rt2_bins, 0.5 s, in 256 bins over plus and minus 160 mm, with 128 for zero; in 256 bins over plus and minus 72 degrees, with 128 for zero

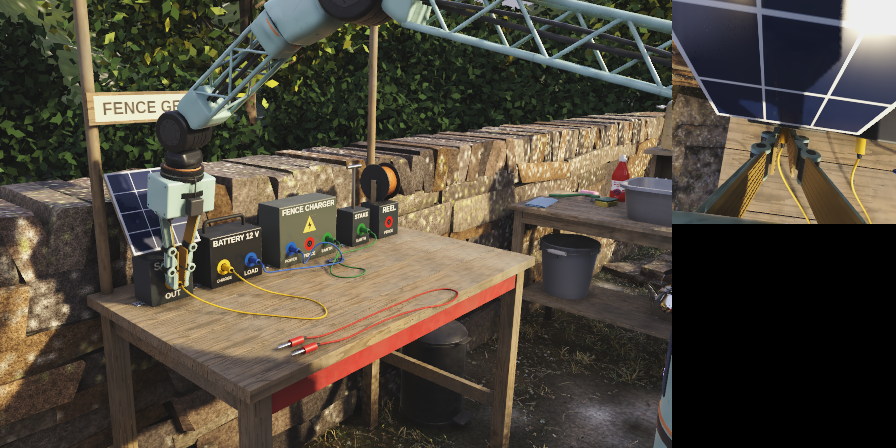R 1077 275 68, 18 0 -98, 1 -100 0, 13. Base. Camera -51 941 514, 67 -70 -25, -72 -69 1

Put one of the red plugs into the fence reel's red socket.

0 128 128 129 128 128 128 215 128 128 128
